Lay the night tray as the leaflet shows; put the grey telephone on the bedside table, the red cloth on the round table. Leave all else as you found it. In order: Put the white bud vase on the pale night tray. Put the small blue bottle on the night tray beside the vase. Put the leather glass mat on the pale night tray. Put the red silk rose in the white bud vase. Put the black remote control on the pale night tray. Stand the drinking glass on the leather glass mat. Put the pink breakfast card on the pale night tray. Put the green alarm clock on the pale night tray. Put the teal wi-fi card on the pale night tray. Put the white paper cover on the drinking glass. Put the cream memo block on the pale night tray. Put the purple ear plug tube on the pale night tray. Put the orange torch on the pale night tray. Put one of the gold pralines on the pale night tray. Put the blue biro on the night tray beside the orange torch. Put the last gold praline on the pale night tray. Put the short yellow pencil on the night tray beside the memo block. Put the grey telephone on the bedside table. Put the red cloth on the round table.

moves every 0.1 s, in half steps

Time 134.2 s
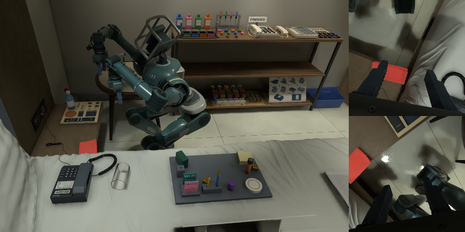C536 R393685617500600500525500597050e397643691 L432685541505600502530500405061e485656496

B501500505
B504500518
B508500535
B512499551
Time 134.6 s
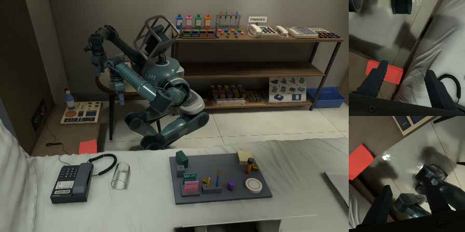C536 R392685609499600500519500598050e392643685 L436685536505600502537500407061e489656495

B514499561
B515499564
B513500560
B511500550
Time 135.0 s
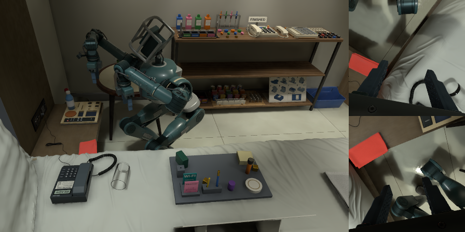C536 R390685591500600500502500600050e376643663 L445685526504600503551500414061e507656494

B508500534
B504499516
B502499511
B504498523
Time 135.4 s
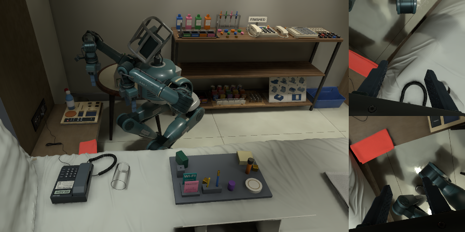C536 R390685582499600500494500600050e371643654 L451685522504600503558500418061e514656495

B509497542
B512496556
B514495563
B514495563
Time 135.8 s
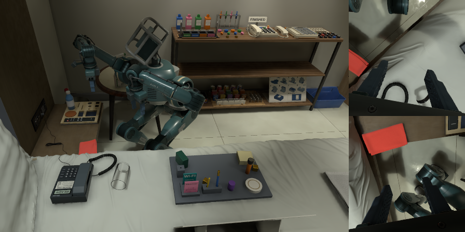C536 R392685564499600500478500598050e363643634 L462685515503600504571500429061e527656498

B512495556
B509497544
B505498527
B504498510
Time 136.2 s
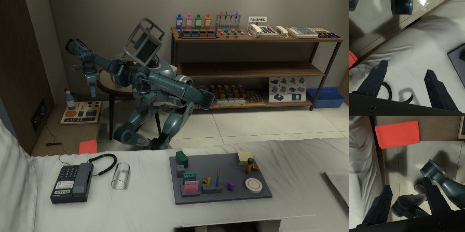C536 R395685552499600500467499594050e357643616 L470685511503600504578500438061e539656503

B510494500
B518489498
B521488499
B514492500
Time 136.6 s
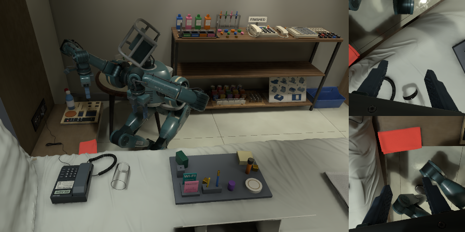C536 R388685549499600500467500595050e351643612 L463685507503600504578500437061e532656500

hold
hold
hold
hold
hold
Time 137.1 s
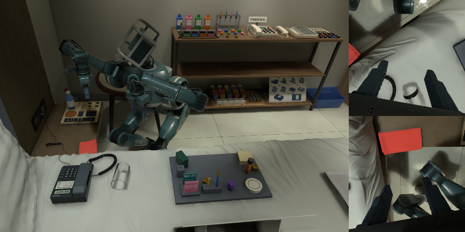C536 R388685548499600500467500594050e350643611 L463685507503600504578500437061e531656499

L496508489500496500519e503494503
L493516474500492500500e503492505
L488528452500486500500e500502500
L482540435500480500500e492514492
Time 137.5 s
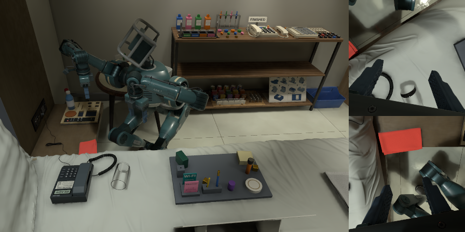C536 R388685549499600500467500594050e350643611 L461688502503600504582500442079e531655499

L478548422500476500500e485522486
L476554415500474500500e481524486
L475556410500472500500
L475556410498472502500
